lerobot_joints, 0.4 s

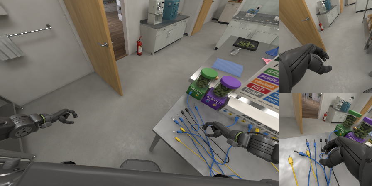R joints 48 107 -95 131 22 -11 85, 320 -345 126, 2 37 -93, 100 -7 0, 21, tips 12 23 104, 20 56 105, 5 56 105, -9 34 55, -18 32 50. L joints 20 111 -70 123 68 3 46, 332 404 139, 3 -38 -93, -100 -8 0, 21, tips 12 -22 105, 20 -56 105, 6 -56 105, -8 -33 56, -18 -33 50. Torso joints 835. Base. Head 4 50. Camera 130 9 651, 64 4 -77, 7 -100 0
{"right_j1.pos": 48.0, "right_j2.pos": 106.7, "right_j3.pos": -94.6, "right_j4.pos": 131.3, "right_j5.pos": 21.8, "right_j6.pos": -10.6, "right_j7.pos": 84.7, "right_grip.pos": 26, "right_thumb_x.pos": 11.9, "right_thumb_y.pos": 22.6, "right_thumb_z.pos": 103.9, "right_index_x.pos": 19.9, "right_index_y.pos": 55.7, "right_index_z.pos": 105.1, "right_middle_x.pos": 5.5, "right_middle_y.pos": 56.1, "right_middle_z.pos": 104.8, "right_ring_x.pos": -8.7, "right_ring_y.pos": 34.3, "right_ring_z.pos": 55.1, "right_little_x.pos": -18.0, "right_little_y.pos": 32.3, "right_little_z.pos": 49.7, "left_j1.pos": 20.4, "left_j2.pos": 111.4, "left_j3.pos": -70.5, "left_j4.pos": 123.0, "left_j5.pos": 67.6, "left_j6.pos": 3.4, "left_j7.pos": 46.3, "left_grip.pos": 26, "left_thumb_x.pos": 12.3, "left_thumb_y.pos": -22.3, "left_thumb_z.pos": 104.5, "left_index_x.pos": 19.5, "left_index_y.pos": -55.6, "left_index_z.pos": 105.0, "left_middle_x.pos": 5.5, "left_middle_y.pos": -56.5, "left_middle_z.pos": 105.4, "left_ring_x.pos": -8.1, "left_ring_y.pos": -33.4, "left_ring_z.pos": 55.6, "left_little_x.pos": -17.9, "left_little_y.pos": -32.9, "left_little_z.pos": 49.9, "t1.pos": 835.2, "forward.pos": 0.0, "left.pos": 0.0, "turn_left.pos": 0.0, "pan.pos": 3.9, "tilt.pos": 50.0}

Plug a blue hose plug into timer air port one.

{"right_j1.pos": 47.7, "right_j2.pos": 106.6, "right_j3.pos": -94.5, "right_j4.pos": 130.7, "right_j5.pos": 22.0, "right_j6.pos": -10.0, "right_j7.pos": 84.6, "right_grip.pos": 26, "right_thumb_x.pos": 12.0, "right_thumb_y.pos": 22.6, "right_thumb_z.pos": 103.9, "right_index_x.pos": 19.9, "right_index_y.pos": 55.8, "right_index_z.pos": 105.1, "right_middle_x.pos": 5.5, "right_middle_y.pos": 56.1, "right_middle_z.pos": 104.8, "right_ring_x.pos": -8.7, "right_ring_y.pos": 34.4, "right_ring_z.pos": 54.8, "right_little_x.pos": -17.7, "right_little_y.pos": 32.4, "right_little_z.pos": 49.4, "left_j1.pos": 22.3, "left_j2.pos": 111.2, "left_j3.pos": -71.4, "left_j4.pos": 123.4, "left_j5.pos": 68.0, "left_j6.pos": 2.2, "left_j7.pos": 45.7, "left_grip.pos": 26, "left_thumb_x.pos": 12.0, "left_thumb_y.pos": -22.3, "left_thumb_z.pos": 104.7, "left_index_x.pos": 19.6, "left_index_y.pos": -56.4, "left_index_z.pos": 105.1, "left_middle_x.pos": 5.5, "left_middle_y.pos": -57.2, "left_middle_z.pos": 105.4, "left_ring_x.pos": -8.2, "left_ring_y.pos": -33.3, "left_ring_z.pos": 55.6, "left_little_x.pos": -17.4, "left_little_y.pos": -33.0, "left_little_z.pos": 49.2, "t1.pos": 835.2, "forward.pos": 2.9, "left.pos": 41.5, "turn_left.pos": 4.4, "pan.pos": 3.9, "tilt.pos": 50.0}
